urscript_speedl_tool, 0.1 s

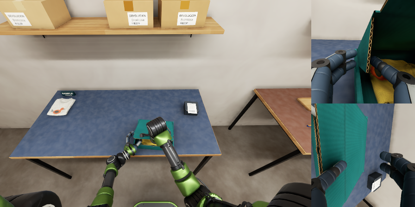R -12 717 423, -10 71 70, -10 -71 70, 60, tips 0 -39 145, 12 38 147, -12 39 146. L -143 848 463, 21 -1 98, 98 2 -21, 23, tips 0 21 145, 12 -20 147, -12 -20 147. Base. Head 0 48. Camera 953, 0 74 67, 100 0 0

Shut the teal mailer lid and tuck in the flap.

speedl(in_tool([0.000, 0.000, 0.000, 0.00, 0.00, 0.00]), a=5) # right
rq_move(133) # right
set_thumb([0.000, 0.000, 0.000]) # right
set_index([0.000, 0.000, 0.000]) # right
set_middle([0.000, 0.000, 0.000]) # right
speedl(in_tool([-0.001, -0.001, -0.005, 0.00, 0.00, 0.00]), a=5) # left
rq_move(200) # left
set_thumb([0.000, 0.000, 0.000]) # left
set_index([0.000, 0.000, 0.000]) # left
set_middle([0.000, 0.000, 0.000]) # left
set_base([0.000, 0.000, 0.00])
set_head([0.00, 0.00])
